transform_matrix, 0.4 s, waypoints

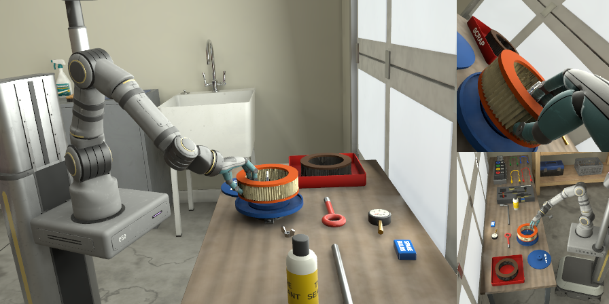R 472 121 101, 23 35 -91, 50 76 41, 22, tips 13 19 104, 18 52 105, 3 53 105. Base. Camera 941 -830 495, -46 85 -27, 89 45 -8
matrix: -0.835 0.502 0.227 0.472 0.551 0.759 0.347 0.121 0.001 0.415 -0.910 0.101; gripper: 0.022; thumb: 0.013 0.019 0.104; index: 0.018 0.052 0.105; middle: 0.003 0.053 0.105
base: 0.000 0.000 0.000

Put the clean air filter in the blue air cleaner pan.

matrix: -0.825 0.513 0.237 0.472 0.565 0.752 0.340 0.119 -0.004 0.415 -0.910 0.069; gripper: 0.021; thumb: 0.013 0.018 0.104
